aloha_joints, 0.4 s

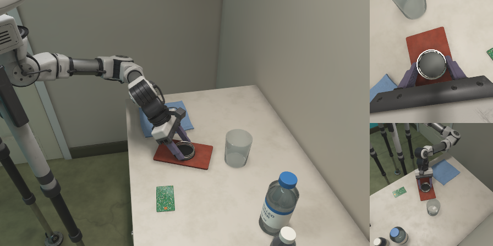R joints 13 70 82 120 131 88 -54, 406 -516 29, 17 -51 -85, -95 -31 -1, 63. Torso joints 611. Camera -132 -886 678, 64 43 -64, 56 -83 0
[0.235, 1.222, 1.426, 2.086, 2.284, 1.541, -0.938, 0.58, 0.611]

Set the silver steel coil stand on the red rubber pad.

[0.236, 1.223, 1.430, 2.087, 2.287, 1.543, -0.939, 0.98, 0.610]
